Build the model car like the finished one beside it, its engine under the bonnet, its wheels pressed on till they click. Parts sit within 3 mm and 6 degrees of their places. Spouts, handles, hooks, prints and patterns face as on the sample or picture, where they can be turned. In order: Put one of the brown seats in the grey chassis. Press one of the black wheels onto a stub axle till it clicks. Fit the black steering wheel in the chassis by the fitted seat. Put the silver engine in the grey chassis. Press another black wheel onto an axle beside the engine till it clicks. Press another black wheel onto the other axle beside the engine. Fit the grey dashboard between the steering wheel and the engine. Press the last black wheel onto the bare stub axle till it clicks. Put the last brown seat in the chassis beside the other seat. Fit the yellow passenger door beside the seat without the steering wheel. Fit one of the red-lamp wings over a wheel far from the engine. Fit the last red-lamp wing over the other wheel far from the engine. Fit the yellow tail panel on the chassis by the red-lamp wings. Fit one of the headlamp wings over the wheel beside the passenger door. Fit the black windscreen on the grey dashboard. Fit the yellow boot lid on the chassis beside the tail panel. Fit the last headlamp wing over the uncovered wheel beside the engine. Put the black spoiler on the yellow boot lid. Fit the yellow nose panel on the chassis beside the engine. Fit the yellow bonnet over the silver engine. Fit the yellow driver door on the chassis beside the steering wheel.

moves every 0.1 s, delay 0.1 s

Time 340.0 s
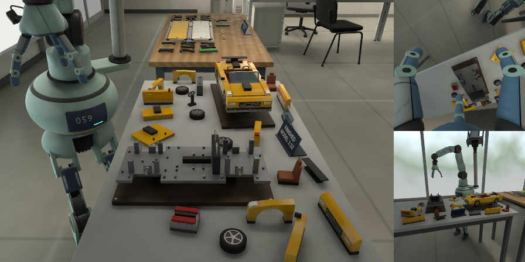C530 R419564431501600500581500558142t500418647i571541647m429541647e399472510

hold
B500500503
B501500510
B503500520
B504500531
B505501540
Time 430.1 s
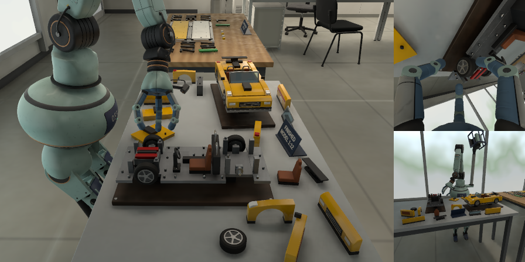C530 R473611455500583444506444417066t500463647i538522647m463521647e442480508

R516501560507485509500t500502499i497498499m503498499
R516502563508482511500t500511497i490494497m510494497
R516504563510480511500t500503499i497498499m503498499
R516504562511479511500t500509497i486492496m513492496
R516503562511477510500t500496502i500500502m499501502
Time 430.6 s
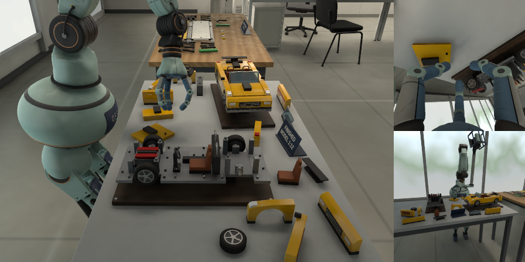C530 R481612489500590456541460418043t500472645i527515645m474515645e441478520

R516503563511475510500t500504500i494497499m506497499
R517503564512474509500t500495502i505503502m494504502
R517504563512474508500i504502501m496502501
R516504561512474507500
R516503563512474506500
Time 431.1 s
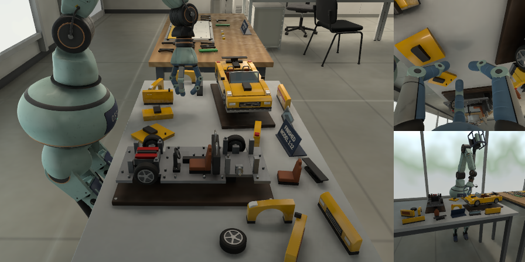C530 R489613524501597475580484442044t500470646i526515646m474515646e443479528

R516503562511476505500
R517504563510477504500
R517504563510478502500
R516504561509480501500
R515504556507483501500
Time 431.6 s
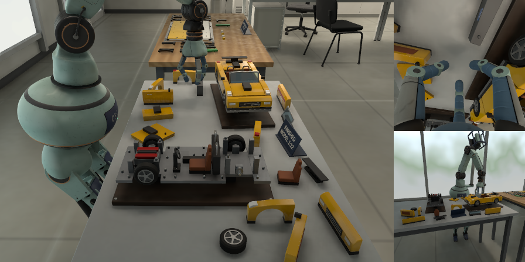C530 R498615558501600492598498480046t500469646i527515646m473515646e449483538

R513505548506488501500
R511506538505492500500
R508507528503494500500
R504507516
R502507506501499500500
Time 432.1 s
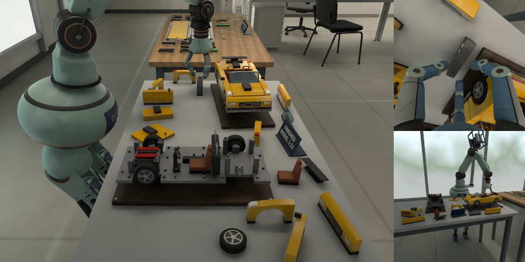C530 R503618580500600499600500498046t500469646i527515646m473515646e454490548

R501505502
hold
hold
hold
R500505499
R500510499
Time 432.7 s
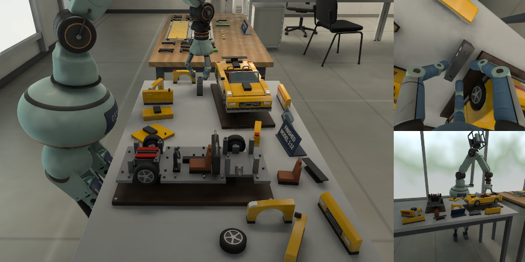C530 R503620580500600500600500498046t500469646i527515646m473515646e456491549

R501512500501500500500
R501513500t500505500i495498500m505497500
R500511500t500502500i498499500m502499500
R500508500t500506499i492496498m508496498
R500504500t500504500i496498500m504498500
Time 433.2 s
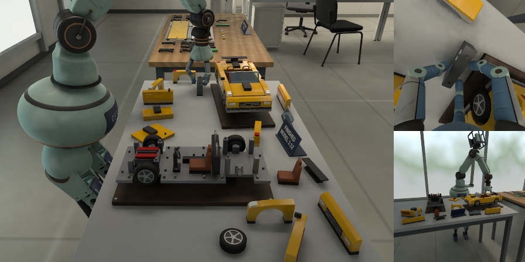C530 R503626580500600501600500498041t500472646i525514646m476514646e459494550

hold
Rt500498501i498498501m498501501
Ri497497500
Ri496497500
Rt500505498i496497498m505497498
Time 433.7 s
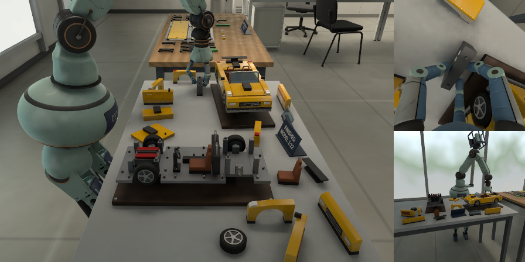C530 R503627580500600501600500498036t500472647i520512647m477513647e459495550

Rt500512496i489493494m514492494
Rt500518493i482490490m521488490
Rt500518493i482488489m518488490
R500499500t500518493i485489491m514489492
R500494499
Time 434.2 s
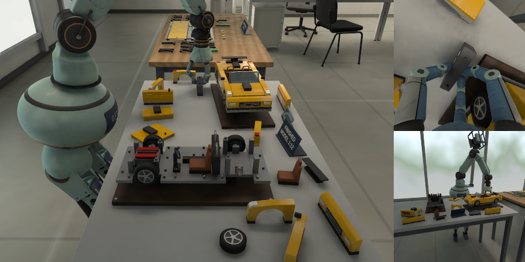C530 R503627580500600501600500498019t500475646i509510642m491510642e460495550

R499490498
R498488492500502500500i492489494
R497487483500506500500
R495486469500511500500
R494486457500516499500
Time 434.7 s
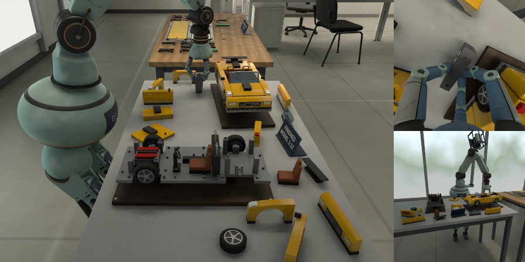C530 R502621575500600501600500492018t500475646i507510642m492510642e457491547

R492485446499523499500
R490485441499528500500
R490486438500533500500
R490487438500536499500
R490487437500540499500
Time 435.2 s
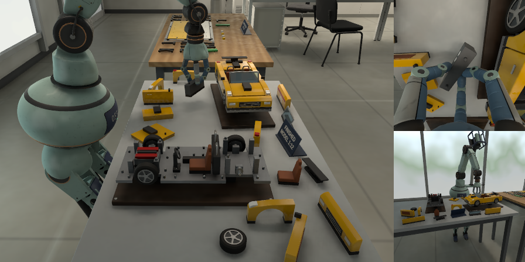C530 R498614544502600501583499445017t500475646i507510642m492510642e448482532

R490487437500542500500
R490487438500543500500t500519492i493488494m507489494
R490487438500544499500
R490487438501545499500
R491487438501545499500
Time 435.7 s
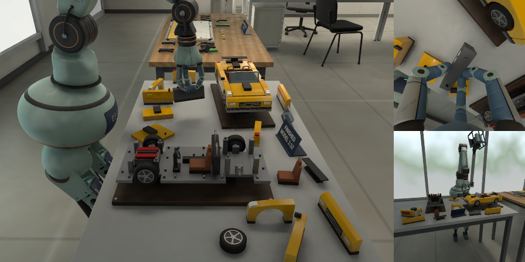C530 R493607511504600501519500402017t500475646i507510642m492510642e437476520

R491487437501546499500
R490487437501546499500
R490487436502545500500
R491487437502543500500
R491487436501542499500
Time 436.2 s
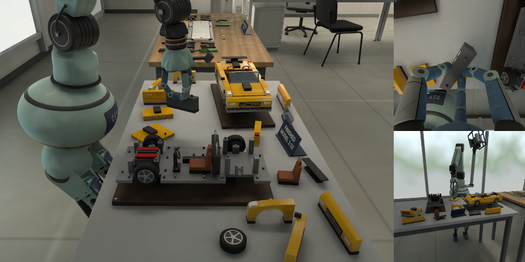C530 R487600477507600501439505421017t500475646i507510642m492510642e433475512

R491487437501539499500i494487494m506488495
R490487437502536500500
R491488439502532500500
R492490444501527499500
R493492450500521500500
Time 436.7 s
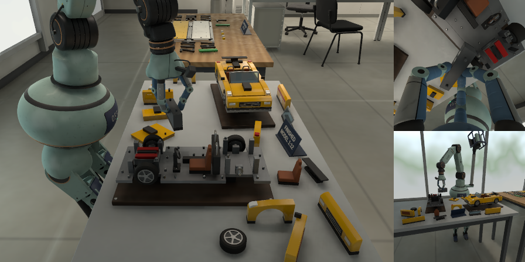C530 R482593443509600501403509476017t500475647i507510642m492510642e434478499

R493494458500516500500
R495497467500511500500
R497502478500507500500
R498507488500503500500
R499516495
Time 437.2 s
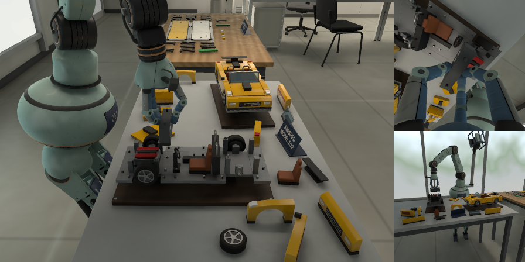C530 R479592425509600500400509500017t500475647i507510642m492510642e435483488

R500523498m505487494
R500522500
R501514501
R500507501
hold
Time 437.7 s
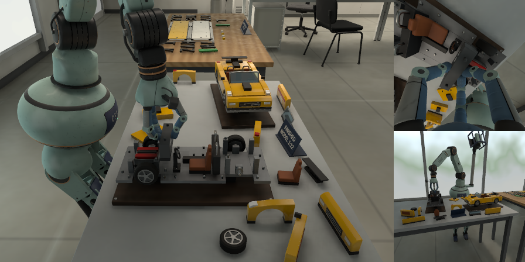C530 R479602424509600500400509500017t500474647i507510642m492510642e438486484

Ri495486494
hold
hold
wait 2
R501501499501500500500
R502504498502500501500
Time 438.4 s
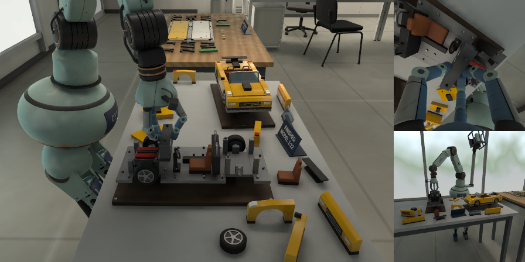C530 R479602424509600500400509500017t500474647i507509642m492509642e438486484

R502508498
R501510499
R500510500
R500509500
R500508500
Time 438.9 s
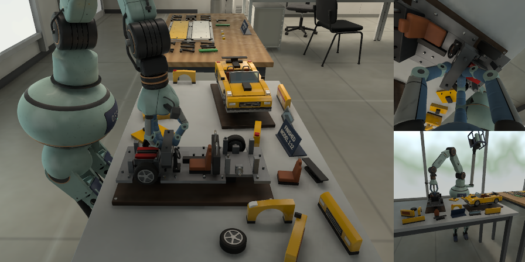C530 R480606424508600502400508500017t500474647i507509642m492509642e440489481

R500507500
R500506500
R500506500
R500507500
R500508500i496486494m504487494
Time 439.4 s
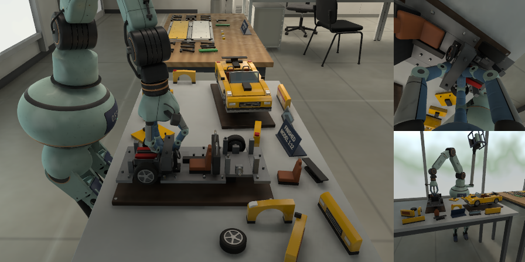C530 R480610424508600502400508500017t500474647i507509642m492509642e441490479

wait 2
R500502500t500515494i495494496m505493496
R500501500t500505498i499496499m501497499
R500500499t500499500i501500500m499500500
Rt500496500i503501500m497501500
Rt500495500i504502500m496502500
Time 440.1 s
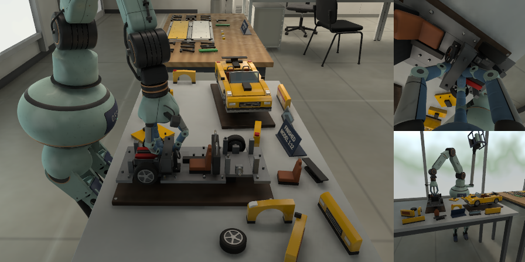C530 R480611424508600502400508500020t500473647i507510642m491510642e442491479

hold
Rt500499500i503501501
R501499501t500502500i505502501m496502501
R501492501t500503500i509502503m492502503
R502483500i509502503m491502503
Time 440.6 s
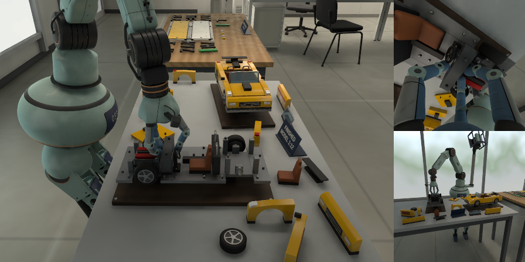C530 R480610424508600502400508500028t500470647i513513643m487513642e442491479

R501474500i507501503
R500468500t500495500i510503502m491503502
R500473500t500483500i519509501m482509502
R500483500i518509501m482509502
R500492500
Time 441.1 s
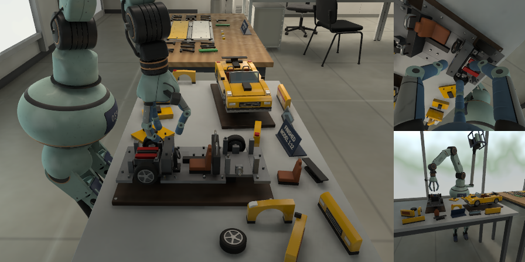C530 R480597424508600501400508500056t500462647i530518647m471518646e438486484

R500498500
hold
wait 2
B500497500
Ri501500500 B500490500
B500483500
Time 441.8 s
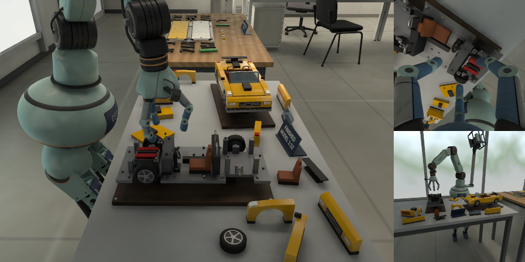C530 R480596424508600501400508500074t500455647i539523647m461523647e438485484

B500477500
B500473501
B501469501
B501466501
B501465501
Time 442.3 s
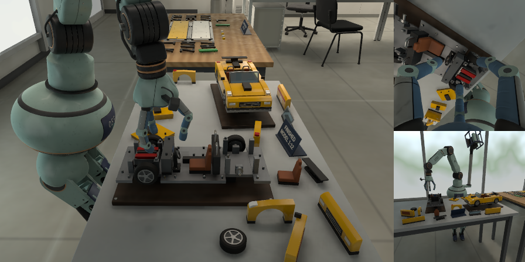C530 R480596411508600501400508499075t500455647i539523647m461523647e438485472

B500467501
B500468500
B500472500
B500476500
B500482501
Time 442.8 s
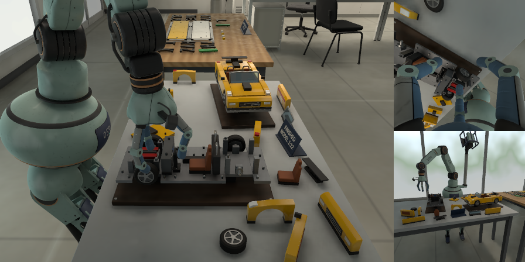C530 R481596393508600502400508499075t500455647i539523647m461523647e438485454

B500489501
B500496500
hold
hold
hold
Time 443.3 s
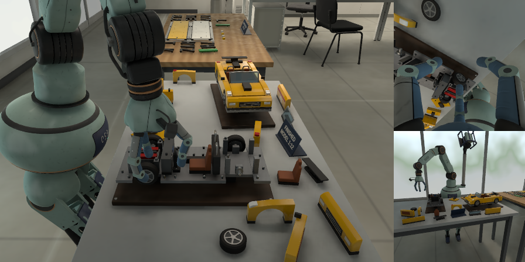C530 R481596388508600502400508499075t500455647i539523647m461523647e438485449

hold
hold
hold
hold
R501497500
R502490500e500489499
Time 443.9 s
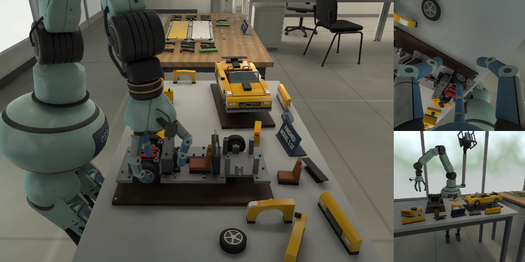C530 R481596388508600502400508499075t500455647i539523647m461523647e438485449

R502483500500500499500e500480498
R502483500e500477496
R499493500500500501500e501487496
R497499500
hold
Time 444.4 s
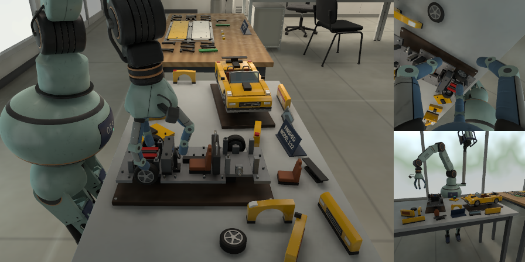C530 R481589388508600502400508499075t500455647i539523647m461523647e438477448

R498499500
hold
hold
hold
hold
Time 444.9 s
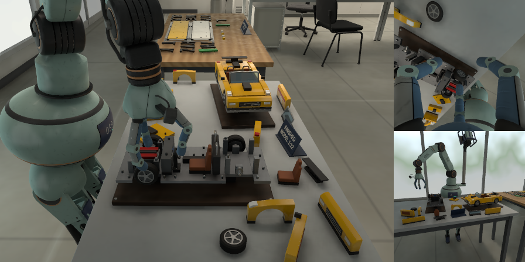C530 R481590388508600501400508499075t500455647i539523647m461523647e438478448

hold
R501495500
R502491499500499501500
R505494498499496501500
R508501496498491501500
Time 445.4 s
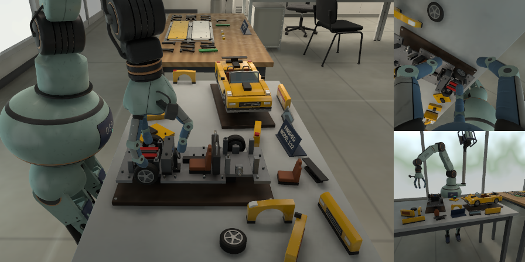C530 R481587388507600501400507498075t500455647i539523647m461523647e437477448

R512507495496481502500
R515510494493472503500
R516512494492465505500
R515513494492460507500
R515513494492458508500
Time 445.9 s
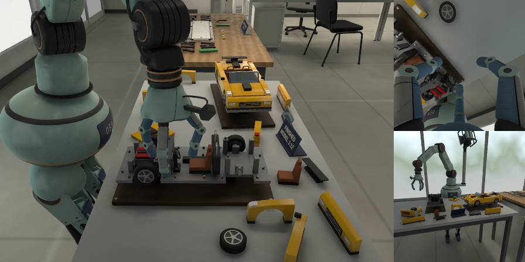C530 R488592385502600493413498451075t500455647i539523647m461523647e442481447

R514512495492457509500
R513511496493457510500
R512511495494458512500
R511511495494459513500
R511511496495459514500
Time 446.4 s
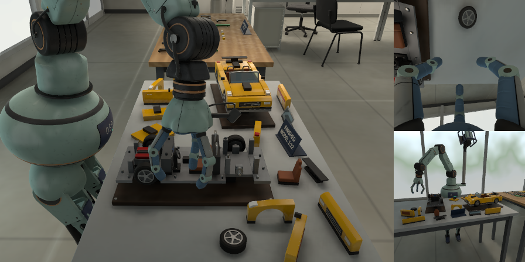C530 R495598381494597478477478405075t500455647i539523647m461523647e450486446

R511510497496459516500
R511510496497460517500
R511510496498460518500
R510511496498461519500
R511511496498462520500
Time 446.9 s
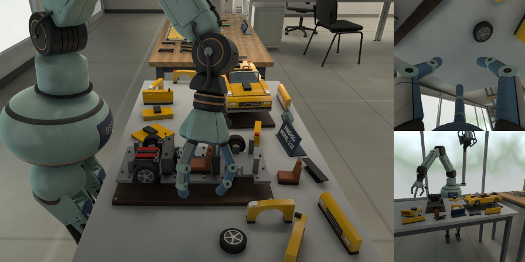C530 R501604379486593465555478420075t500455647i539523647m461523647e458492447

R511511496499461522500
R511511496500462523500
R511511496501463524500
R511511496502464525500
R511511496502465526500
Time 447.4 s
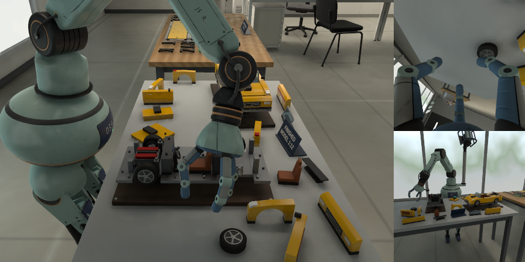C530 R506610376478585451597513478075t500455647i539523647m461523647e466500447

R511512496503466527500
R512513496503467528500
R513515495504467529500
R514515495505469529500
R513515495504473526500
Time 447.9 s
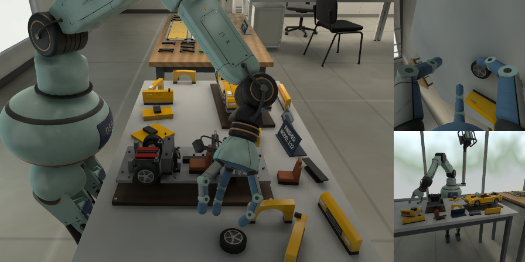C530 R513617374470575440571559538075t500455647i539523647m461523647e475512447

R511514495504478522500
R509512496503483517500
R508511497502488513500
R505510498501493507500
R502508499500497503500
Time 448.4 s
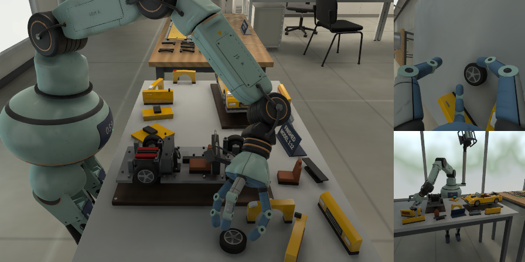C530 R518623371467567434532574560075t500455647i539523647m461523647e481525446

R500505500
hold
hold
hold
R499507500
R498514500t500505500i496497500m504497500
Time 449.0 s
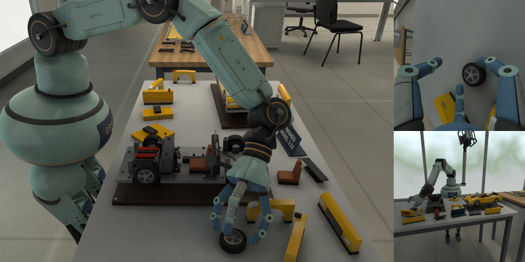C530 R518625371467567433530574560075t500455647i539523647m461523647e482527446

R498515500
R499512500t500505500i496497500m504497500
R500506500t500505500i495497500m505497500
Rt500501500i499499500m502499500
Rt500507499i491495498m509495498
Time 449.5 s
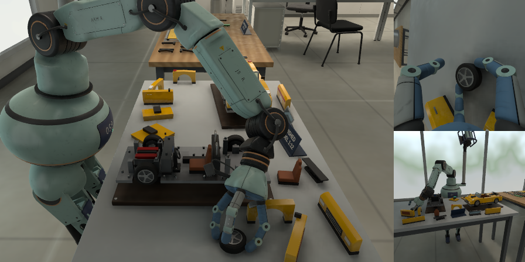C530 R518631371467567433530574560065t500460647i535520647m465520647e483531445

Rt500513496i482490494m518490494
Rt500520493i474486489m526485489
Rt500497501i498501500m502501500
R500498500i499504501m501504501
R500495500t500497504i498507501m502507501
